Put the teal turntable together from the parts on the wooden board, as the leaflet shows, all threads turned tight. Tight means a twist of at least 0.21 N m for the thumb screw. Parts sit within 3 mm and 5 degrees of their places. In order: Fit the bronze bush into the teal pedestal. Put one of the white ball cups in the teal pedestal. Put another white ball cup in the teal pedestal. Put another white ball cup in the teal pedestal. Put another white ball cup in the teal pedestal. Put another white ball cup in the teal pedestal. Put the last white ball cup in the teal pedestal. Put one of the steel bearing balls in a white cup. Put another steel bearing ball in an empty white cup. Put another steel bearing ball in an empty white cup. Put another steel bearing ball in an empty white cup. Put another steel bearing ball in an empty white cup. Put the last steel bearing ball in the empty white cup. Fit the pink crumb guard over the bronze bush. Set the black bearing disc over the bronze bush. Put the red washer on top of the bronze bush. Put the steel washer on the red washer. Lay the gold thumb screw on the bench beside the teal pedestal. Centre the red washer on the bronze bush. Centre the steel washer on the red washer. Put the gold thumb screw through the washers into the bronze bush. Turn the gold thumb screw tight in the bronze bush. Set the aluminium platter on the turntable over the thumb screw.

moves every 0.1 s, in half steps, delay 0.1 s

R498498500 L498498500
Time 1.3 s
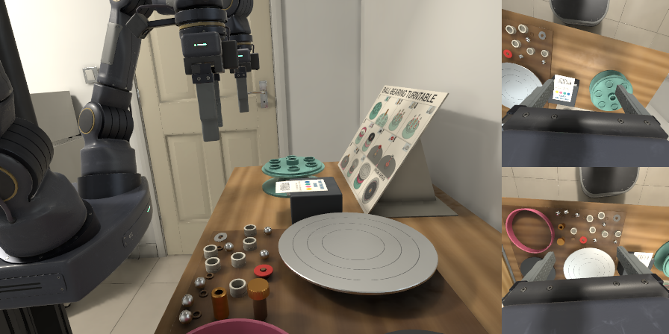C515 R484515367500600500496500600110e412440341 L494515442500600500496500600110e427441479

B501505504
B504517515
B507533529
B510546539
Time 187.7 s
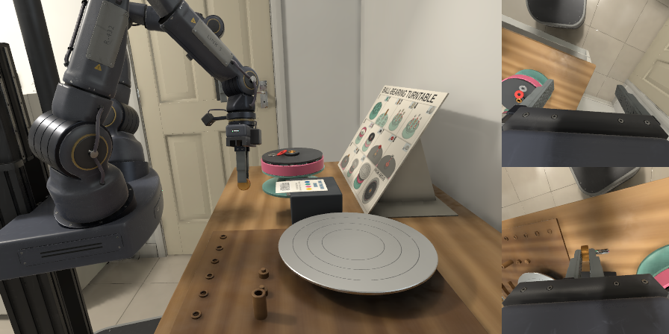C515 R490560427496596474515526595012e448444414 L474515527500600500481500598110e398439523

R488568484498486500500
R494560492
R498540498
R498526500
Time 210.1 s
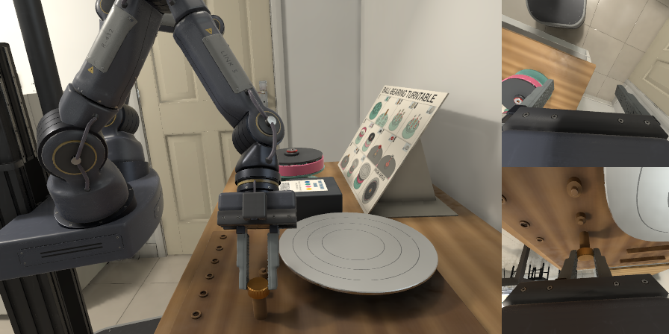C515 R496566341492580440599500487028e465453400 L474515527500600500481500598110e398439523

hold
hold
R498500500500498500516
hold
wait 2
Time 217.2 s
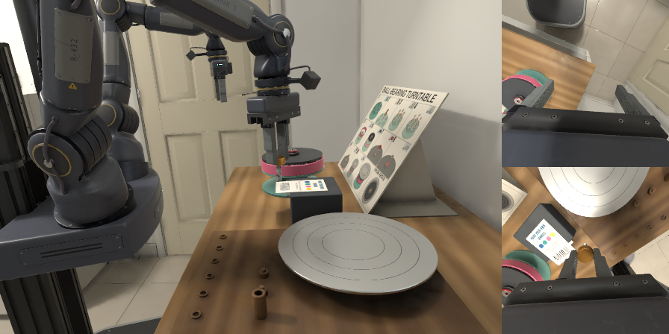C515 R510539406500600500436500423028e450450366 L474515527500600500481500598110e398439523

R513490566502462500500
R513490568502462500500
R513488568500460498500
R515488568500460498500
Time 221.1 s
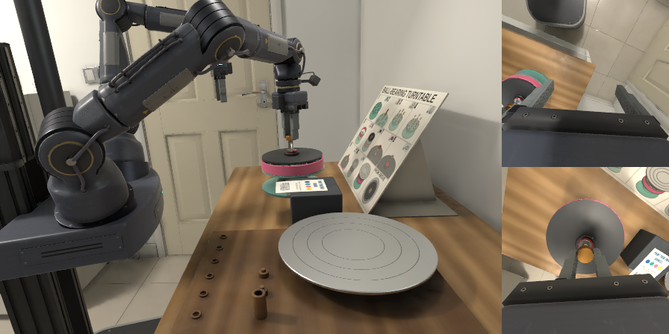C515 R526542474500600500547500412028e484475408 L474515527500600500481500598110e398439523

hold
R498500498
R498504498
R498510498
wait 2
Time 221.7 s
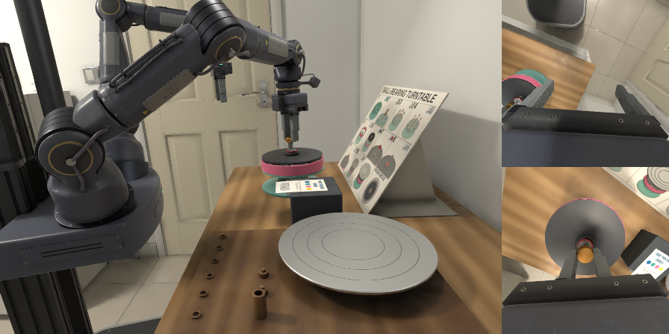C515 R526543474500600500547500412028e484475408 L474515527500600500481500598110e398439523

hold
R500508500
R500518500
R498524498
R498518498500508500500
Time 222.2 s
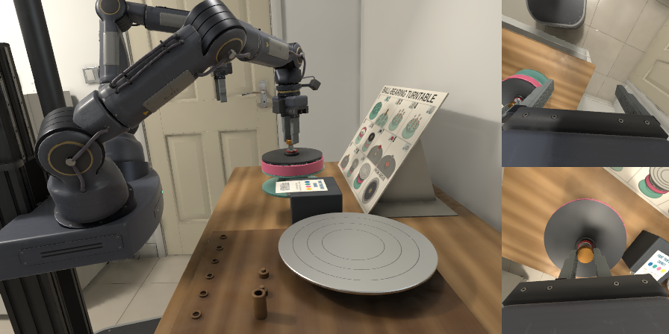C515 R526545475500600500547500412028e485476408 L474515527500600500481500598110e398439523

R498510498500546500500e502504504
R498502500500590500500e496496508
R498502500500614500500
R498502498500620500500
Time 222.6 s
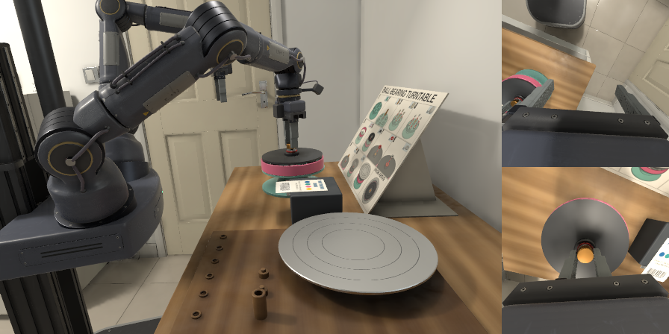C515 R526548474500600500519500402028e485476409 L474515527500600500481500598110e398440523

R498502498500620500500
R498502498500618500500
R498502498500620500500
R498502498500620500500
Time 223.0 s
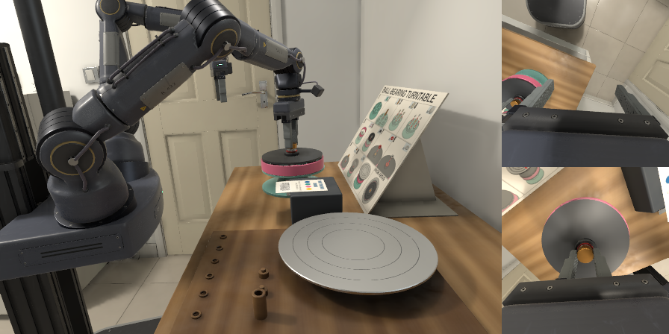C515 R526548474500600500439500420028e482473411 L474515527500600500481500598110e398440523

R498502498500622500500
R498502498500622500500
R498502498500620500500
R498502498500618500500e490492514
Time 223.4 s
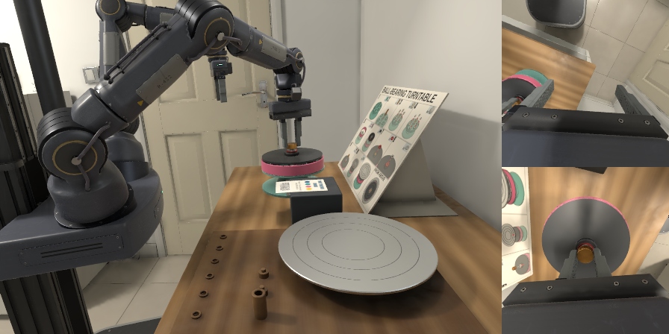C515 R526548475500600500400500492028e479469415 L474515527500600500481500598110e398440523

R498502498500620500500
R498502498500620500500
R496502498500620500500
R496502498500622500500
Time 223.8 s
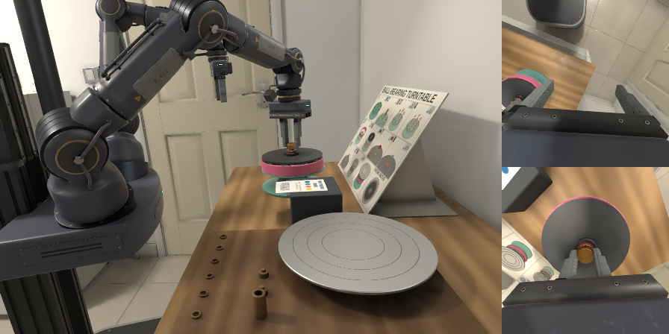C515 R526548475500600500427500568028e476467418 L474515527500600500481500598110e398440523

R496502498500620500500
R496502498500618502500
R496502498500620502500
R496502498500618500500
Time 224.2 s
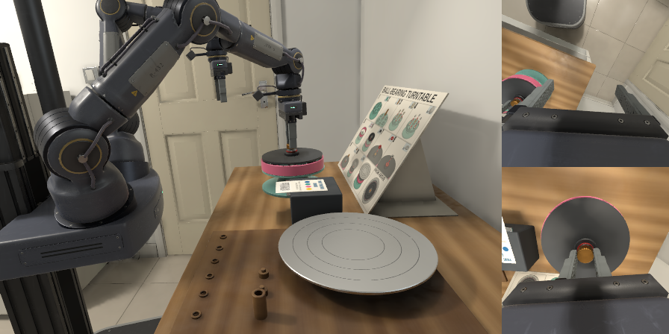C515 R526548474500600500503500600028e472465422 L474515527500600500481500598110e398440523

R496502500500620500500
R496502500500618500500
R496502500500620500500
R498502500500620500500
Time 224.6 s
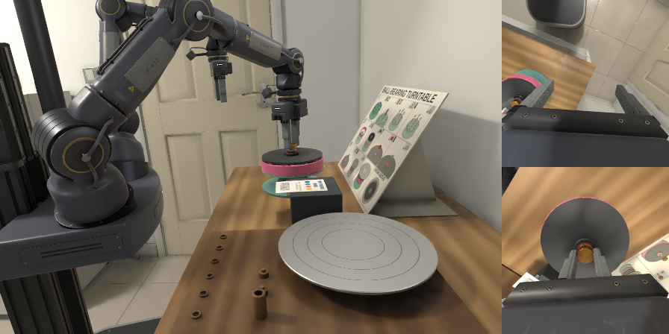C515 R526548474500600500576500565028e469463427 L474515527500600500481500598110e398440523

R498502500500618500500
R498502500500614500500
R498500500500572500500e494500510
R498500500500530500500
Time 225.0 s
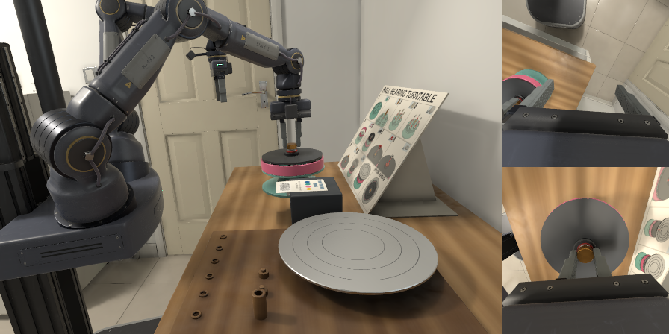C515 R526548474500600500598500481028e465463433 L474515527500600500481500598110e398439523

R498500500502506500500
hold
hold
R498502500500500500510
